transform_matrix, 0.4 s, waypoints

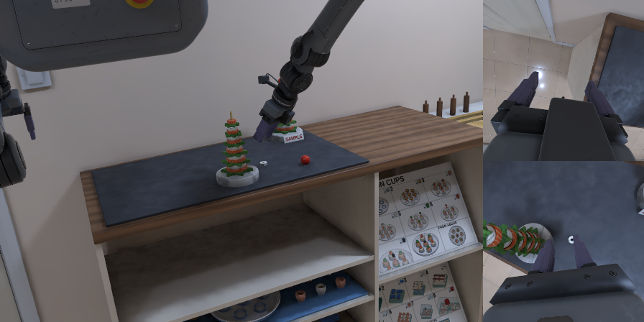R 399 -433 114, 48 31 -82, 54 -84 0, 38. L 511 227 210, 29 0 -96, 0 -100 0, 94. Base. Camera -824 73 513, 89 -31 -34, -36 -93 -10
right matrix: 0.689 0.542 0.480 0.399 0.442 -0.840 0.314 -0.433 0.574 -0.004 -0.819 0.114; gripper: 0.038
left matrix: 0.956 0.002 0.295 0.511 0.002 -1.000 0.000 0.227 0.295 0.001 -0.956 0.210; gripper: 0.094
base: 0.000 0.000 0.000

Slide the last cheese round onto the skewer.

right matrix: 0.682 0.555 0.477 0.430 0.455 -0.832 0.318 -0.435 0.573 0.001 -0.819 0.042
left matrix: 0.956 0.002 0.295 0.511 0.002 -1.000 -0.001 0.227 0.295 0.002 -0.956 0.210
